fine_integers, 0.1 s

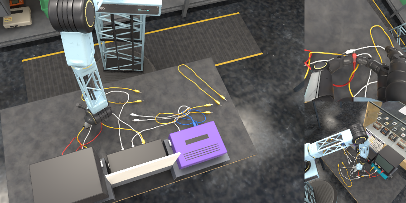R 601 -114 67, -29 -30 -91, -89 44 14, 5, tips 0 -17 159, 30 94 176, 0 11 160, -30 95 176. Base. Camera 1095 137 1374, -41 5 -91, 0 100 6
60100,-11421,6718,14681,-22898,1377,523,0,-1726,15865,3034,9437,17623,0,1127,16036,-3034,9457,17601,0,0,0

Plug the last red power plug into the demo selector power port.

62344,-9593,6781,17606,-20235,2776,0,0,-326,14965,3034,9402,17638,0,-1073,14536,-3034,9466,17594,7,0,4
